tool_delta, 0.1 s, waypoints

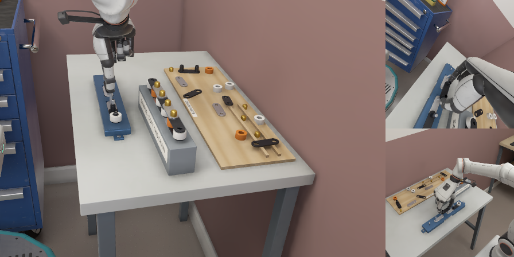R -191 460 1013, 6 100 1, -27 1 96, 38, tips 22 25 177, 22 106 178, 9 64 89, -15 61 79, -31 59 72. Base. Camera 1392, 4 51 86, 100 -8 0

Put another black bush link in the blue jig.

R500499508500500500484t501511499i501489499m500499500r500500500l501500500 B500500500
